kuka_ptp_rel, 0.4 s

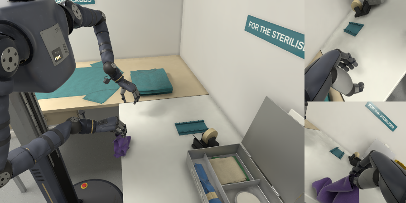R joints -11 22 -67 107 -75 -49 85, 305 31 967, 54 19 -82, 77 28 57, 0, tips 15 36 126, 21 51 126, 4 50 127, -12 47 122, -27 49 110. L joints 20 79 -87 124 -21 -41 97, 294 309 953, 0 0 -100, -99 16 0, 45, tips 15 -17 124, 21 -77 125, 4 -76 125, -12 -77 121, -28 -80 109. Torso joints 937. Base. Camera 496 -663 1611, -6 83 -56, 100 6 -1

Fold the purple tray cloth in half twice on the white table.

R: PTP_REL {A1 3.48, A2 -3.70, A3 2.95, A4 -0.52, A5 12.07, A6 -0.40, A7 -9.92}
L: GRIP(44.5)
